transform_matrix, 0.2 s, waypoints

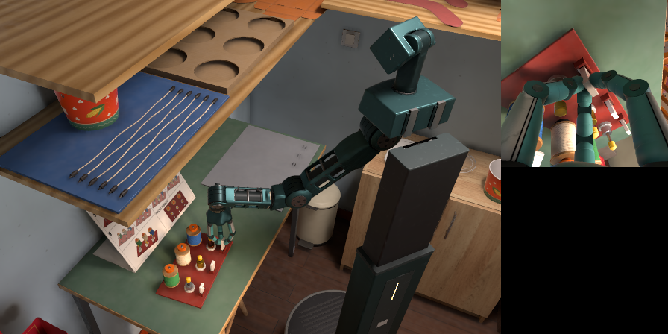R 229 484 941, -23 3 -97, -94 25 23, 4, tips 0 -8 150, 13 8 152, -6 4 150. Base. Camera -770 818 2223, 68 -31 -66, -40 -92 1
matrix: -0.246 -0.942 -0.229 0.229 -0.969 0.245 0.032 0.484 0.026 0.230 -0.973 0.941; gripper: 0.004; thumb: 0.000 -0.008 0.150; index: 0.013 0.008 0.152; middle: -0.006 0.004 0.150
base: 0.000 0.000 0.000

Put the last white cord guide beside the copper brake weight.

matrix: -0.246 -0.942 -0.228 0.230 -0.969 0.246 0.032 0.484 0.026 0.229 -0.973 0.938; gripper: 0.000; thumb: 0.000 -0.001 0.147; index: -0.001 0.000 0.144; middle: 0.003 -0.002 0.144
